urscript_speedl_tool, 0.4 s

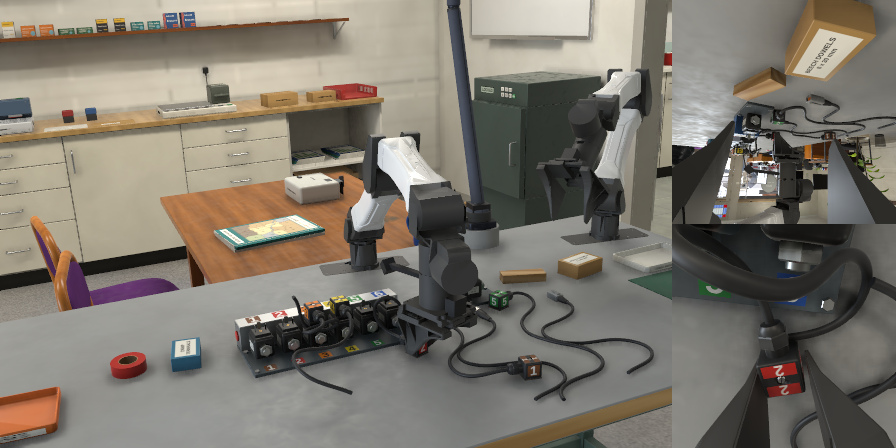R 107 536 1052, -1 100 1, 77 0 64, 33. L 475 438 1412, -50 70 -51, 64 -10 -76, 75. Camera 551, -2 29 96, 100 6 0

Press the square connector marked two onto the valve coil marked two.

speedl(in_tool([-0.001, 0.000, -0.011, 0.00, 0.00, -0.01]), a=5) # right
rq_move(196) # right
speedl(in_tool([0.000, 0.000, 0.000, 0.00, 0.00, 0.00]), a=5) # left
rq_move(0) # left
